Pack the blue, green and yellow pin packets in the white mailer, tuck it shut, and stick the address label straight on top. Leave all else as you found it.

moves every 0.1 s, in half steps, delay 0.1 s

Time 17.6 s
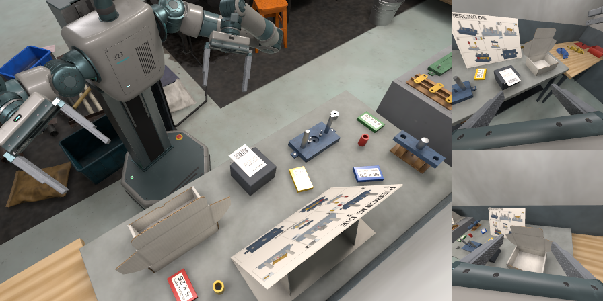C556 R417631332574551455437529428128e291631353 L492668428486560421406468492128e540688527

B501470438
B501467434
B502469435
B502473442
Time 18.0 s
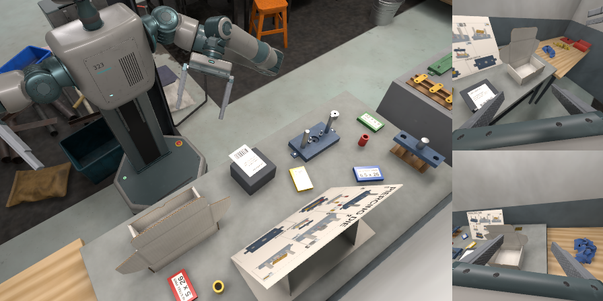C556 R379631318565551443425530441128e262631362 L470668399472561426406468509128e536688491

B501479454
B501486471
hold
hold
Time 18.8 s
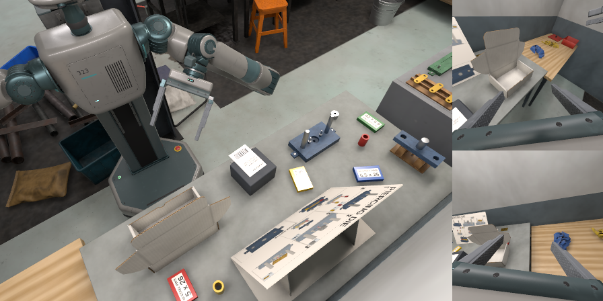C556 R355631314558551436419530450128e239630373 L455668385464561429407468520128e529688462

hold
hold
R500520503497488500500 L529500493500494500500
R501542498494476501500 L559502482501486498460
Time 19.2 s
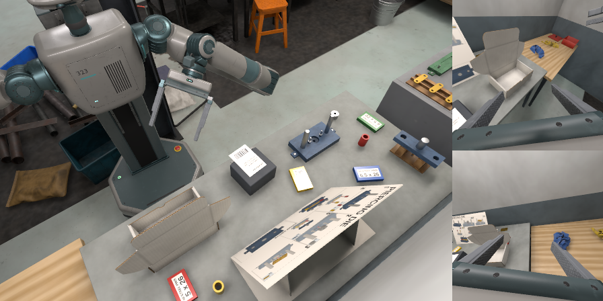C556 R354631314558551436419530450128e239631373 L454668384464561429407468520128e529688462

R509566492493464499500 L595508470504478498460
R521572484493460499460 L617512465505472497460
R532578483493458499460 L635516466508466496487
R539578481492456501460 L644518471507462495500
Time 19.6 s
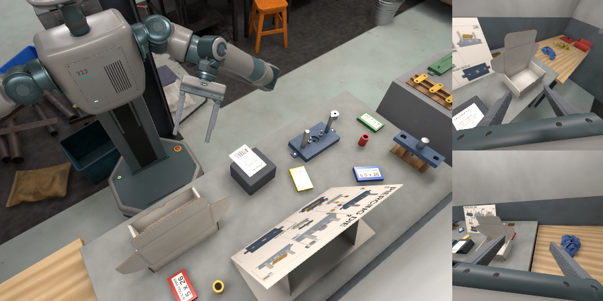C556 R356642312570548448431528433104e241655366 L471670379474563427405469507082e530688468

R545578483489456501460 L645520475507460495500
R548578483489458501460 L646524477507458495500
R551574488486458504485 L646528483508456494500
R556570492485460506500 L645530487508454494500
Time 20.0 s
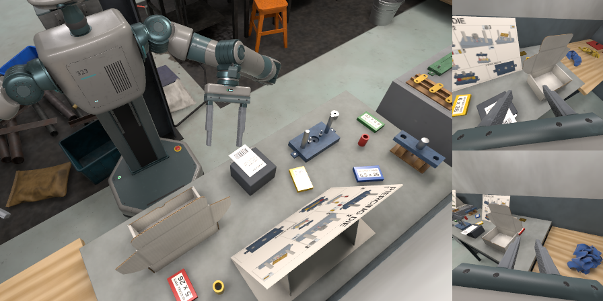C556 R364656308582546465451523416036e246671363 L496674374493567426406471483082e532687475

R560564490484460507500 L640532494508454494500
R564558488485462511500 L635532497508454494500
R571550480487464515500e600564422 L632534500509454495500
R578544474489464520500e628560408 L634536504509452495500
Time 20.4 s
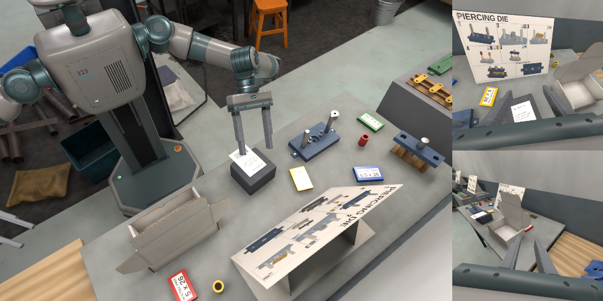C556 R375668306586548481472513405036e252677357 L520679372514571431413476458082e533687480

R588534472491464524500 L636538508508452494500
R592524470491464526500 L636538511508452494500
R593512473491466529500 L635538513508452494500
R591506474491468529500 L633538511508452494500
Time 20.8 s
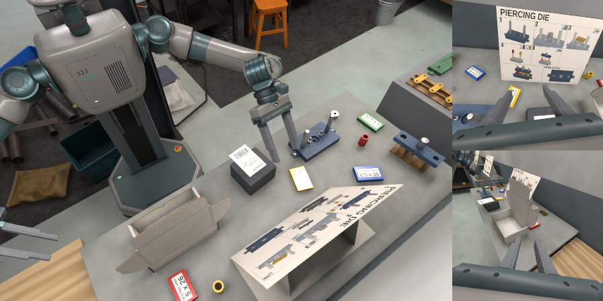C556 R390674300581559497492505400036e275685341 L543686373534574442428481434082e533686481

R584504476491468529500 L632538513508452494500
R577508478492472525500 L632538513508452494500
R559508482493478518500 L632536513508452494500
R539508488495486512500 L629536513508452494500e497490453
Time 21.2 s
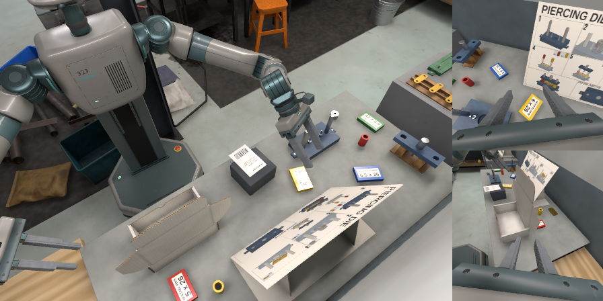C556 R405676296569572509511501401036e299679329 L567694375551575458449487415082e533686477

R519504492 L629536513509452492500e500476453
L628534515509452492500e501466449
L626534513509452492500e501452442
L624536514508454494500e501442436
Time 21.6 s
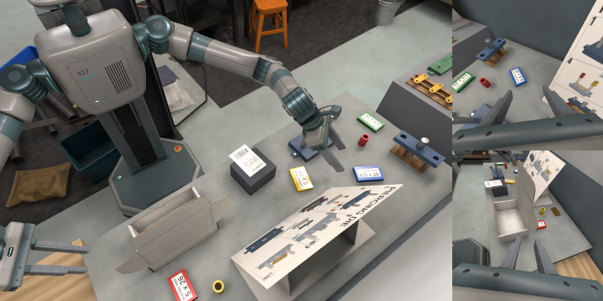C556 R409677294566574511516500401036e308677326 L590701377562575479474494404082e533683470

L616532513508456494500e496436429
L604526513505462494500e491442426
L576516511505470494500e488450433
L548506508502480494500
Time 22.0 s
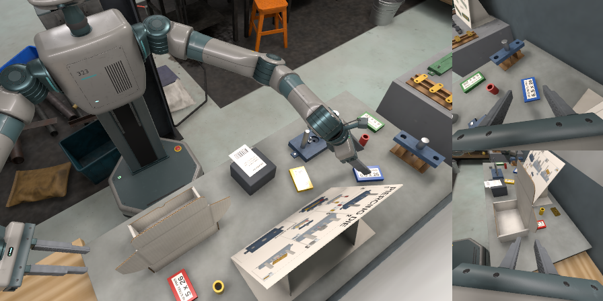C556 R409677294566574510515500401036e308677326 L610707379567574499499499400082e532673459

L525500505
hold
hold
L497496500500500500500
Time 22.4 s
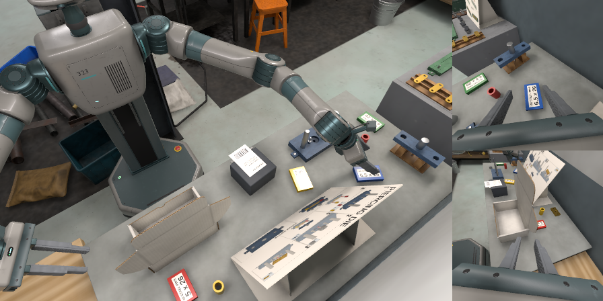C556 R409676294566574510515500401036e307677326 L615708380568573504506500400082e531669454

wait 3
L499498502
R497498503
R496496502
R496496502
hold
